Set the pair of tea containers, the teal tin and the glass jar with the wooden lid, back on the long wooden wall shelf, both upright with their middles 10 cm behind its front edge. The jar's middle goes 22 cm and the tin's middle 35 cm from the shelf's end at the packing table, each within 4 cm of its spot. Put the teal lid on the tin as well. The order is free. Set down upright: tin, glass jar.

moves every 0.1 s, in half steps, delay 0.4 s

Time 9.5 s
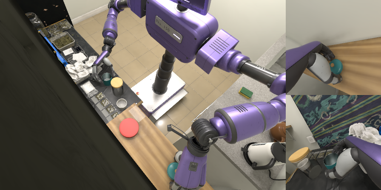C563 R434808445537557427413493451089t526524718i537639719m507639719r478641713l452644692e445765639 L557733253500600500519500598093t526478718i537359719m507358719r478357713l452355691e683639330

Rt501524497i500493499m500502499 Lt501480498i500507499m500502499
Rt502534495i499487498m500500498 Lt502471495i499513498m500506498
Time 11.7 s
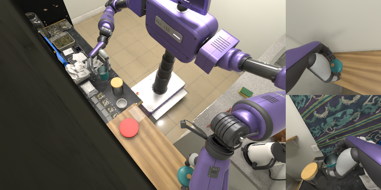C563 R430778442537557427413492451078t526529718i536634719m507633719r478627713l452631692e438763634 L562698248500600500519500598081t526472718i537364719m507364719r478371713l452367691e684631336

hold
hold
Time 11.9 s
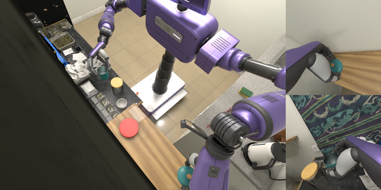C563 R430778442537557427413492451078t526529718i536634719m507633719r478627713l452631692e439763634 L562699248500600500519500598081t526472718i537364719m507364719r478371713l452367691e684631336

hold
hold
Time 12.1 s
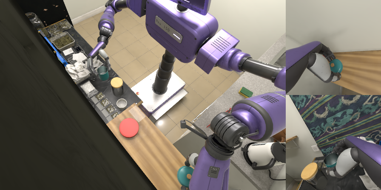C563 R430778442537557427413493451078t526529718i536634719m507633719r478627713l452631692e439763634 L562699248500600500519500598081t526472718i537364719m507364719r478371713l452367691e684631336

R507476490
R513452475500498500500
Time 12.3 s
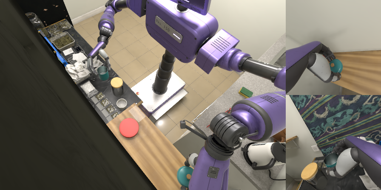C563 R430778442537557427413493451078t526529718i536634719m507633719r478627713l452631692e439763634 L561699248500600500519500598081t526472718i537364719m507364719r478371713l452367691e684631336

R517432462
R518422455
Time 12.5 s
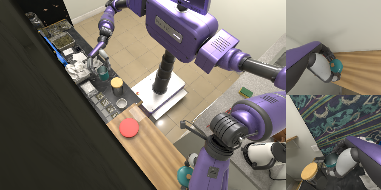C563 R430778442537557427413493451078t526529718i536634719m507633719r478627713l452631692e439763634 L562699248500600500519500598081t526472718i537364719m507364719r478371713l452367691e684631336

R523412451499496502500
R524408449497494501500
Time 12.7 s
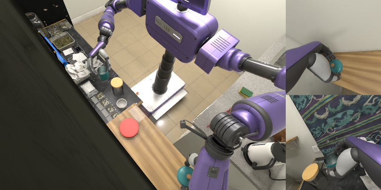C563 R432773439537557427414493450078t526529718i536634719m507633719r478627713l452631692e436764630 L561699248500600500519500598081t526472718i537364719m507364719r478371713l452367691e684631336

R524408445497494501500
R525408441
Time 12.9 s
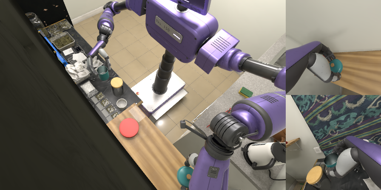C563 R433768435538557427414493450078t526529718i536634719m507633719r478627713l452631692e434765627 L561699248500600500519500598081t526472718i537364719m507364719r478371713l452367691e684631336

R529408438497496501500
R533410436497494501500
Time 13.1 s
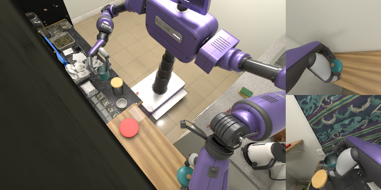C563 R436756428538558428414493449078t526529718i536634719m507633719r478627713l452631692e426768611 L561699248499600500519500598081t526472718i537364719m507364719r478371713l452367691e684631336

R534416432
R537420431497496501500
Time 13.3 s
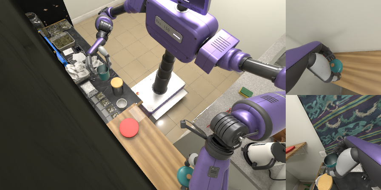C563 R438747422539558429415493448078t526529718i536634719m507633719r478627713l452631692e421768598 L561699248499600500519500598081t526472718i537364719m507364719r478371713l452367691e684631336

R542424427497496501500
R545428424497496501500
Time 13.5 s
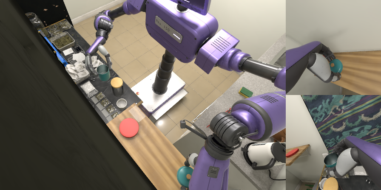C563 R442738415541558429416493446078t526529718i536634719m507633719r478627713l452631692e416767584 L561699248500600500519500598081t526472718i537364719m507364719r478371713l452367691e684631336

R546434422496496500500e498482371
R547440421496496500500e506484377
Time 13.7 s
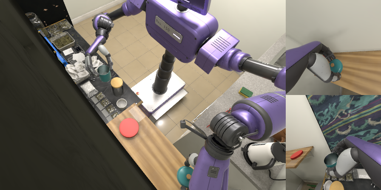C563 R444732409541558430416494446078t526529718i536634719m507633719r478627713l452631692e413766577 L561699248500600500519500598081t526472718i537364719m507364719r478371713l452367691e684631336

R552446419e513482381
R554450415496498500500e519478388
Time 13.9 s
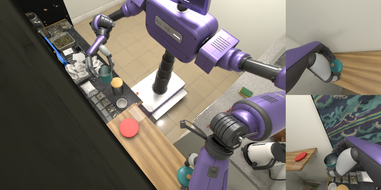C563 R450722399543558431418494444078t526529718i536634719m507633719r478627713l452631692e409761555 L561699248500600500519500598081t526472718i537364719m507364719r478371713l452367691e684631336

R560460414497496501500e525480394
R558466413e528484400
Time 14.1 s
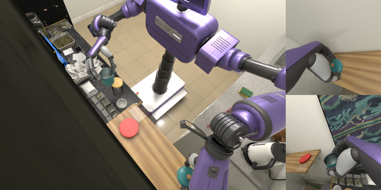C563 R455716391544558432419494442078t526529718i536634719m507633719r478627713l452631692e409758541 L561699248500600500519500598081t526472718i537364719m507364719r478371713l452367691e684631336

R560472412496498500500e534488407
R560478412e539492414
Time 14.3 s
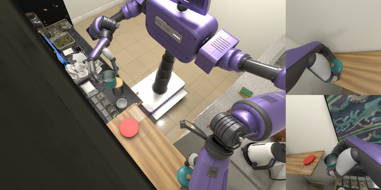C563 R459712384544558432419494442078t526529718i536634719m507633719r478627713l452631692e410756534 L561699248500600500519500598081t526472718i537364719m507364719r478371713l452367691e684631336

R562484413496498498500e530478428
R565488412e504444448
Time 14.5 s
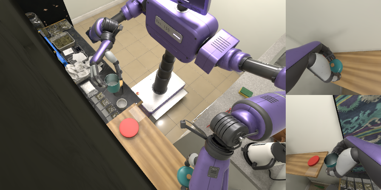C563 R467707372546559433420493440078t526529718i536634719m507633719r478627713l452631692e413750516 L561699248500600500519500598081t526472718i537364719m507364719r478371713l452367691e684631336

R565496412494500499500e488418462
R561500414496500500500e488410467
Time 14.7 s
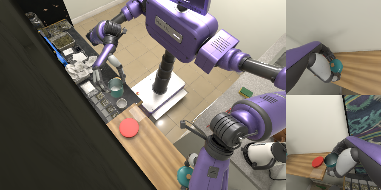C563 R474705362547559434421493439078t526529718i536634719m507633719r478627713l452631692e417747506 L561699248500600500519500598081t526472718i537364719m507364719r478371713l452367691e684631336

R560502416496498498500e492402467
R561502414496498498500e508416457
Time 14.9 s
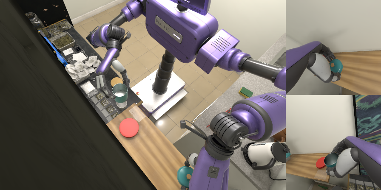C563 R481704353548559435422494437078t526529718i536634719m507633719r478627713l452631692e418740498 L561699248500600500519500598081t526472718i537364719m507364719r478371713l452367691e684631336

R560504416
R563506415498500499500
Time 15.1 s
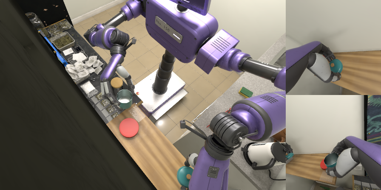C563 R488704343548559435423493437078t526529718i536634719m507633719r478627713l452631692e417728494 L562699248500600500519500598081t526472718i537364719m507364719r478371713l452367691e684631336

R564506414498498499500e553482435
R564504414e550466440
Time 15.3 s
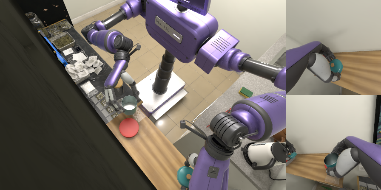C563 R495705333550558436424493435078t526529718i536634719m507633719r478627713l452631692e417717489 L561699248500600500519500598081t526472718i537364719m507364719r478371713l452367691e684631336

R563502415494500499500e551456443
R565504416e552436446
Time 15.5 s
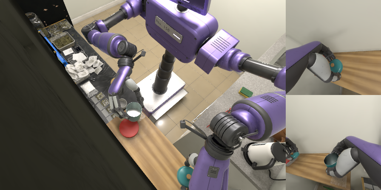C563 R500705326550558436424494435078t526529718i536634719m507633719r478627713l452631692e420715485 L561699248500600500519500598081t526472718i537364719m507364719r478371713l452367691e684631336

R562504413496502500500e555416449
R561504414497500501500e567404447
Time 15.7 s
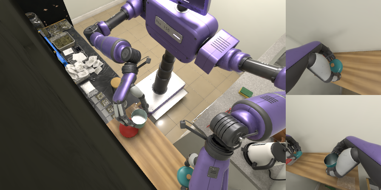C563 R509706314552559438426494433078t526529718i536634719m507633719r478627713l452631692e429709474 L561699248500600500519500598081t526472718i537364719m507364719r478371713l452367691e684631336

R560506416e575408450
R559504420496502500500e587434448 Le463492488
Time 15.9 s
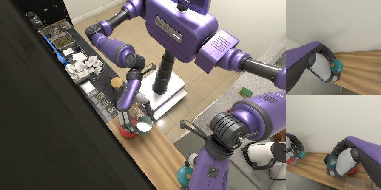C563 R516707305553558438427494432078t526529718i536634719m507633719r478627713l452631692e434701468 L561699248500600500519500598081t526472718i537364719m507364719r478371713l452367691e684631336

R551520430e583486450
R545528438
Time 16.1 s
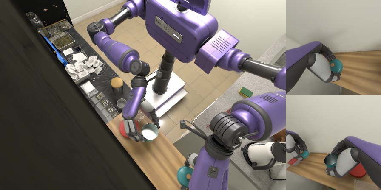C563 R522708297553558439428494431078t526529718i536634719m507633719r478627713l452631692e438695465 L561699248500600500519500598081t526472718i537364719m507364719r478371713l452367691e684631336

R534542455
R526542471
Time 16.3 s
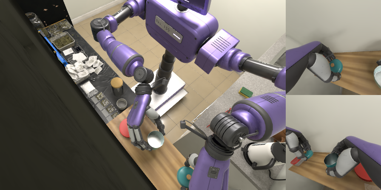C563 R530709286555558440429494429078t526529718i536634719m507633719r478627713l452631692e450680457 L562699248500600500519500598081t526472718i537364719m507364719r478371713l452367691e684631336

R514536485
R508528493
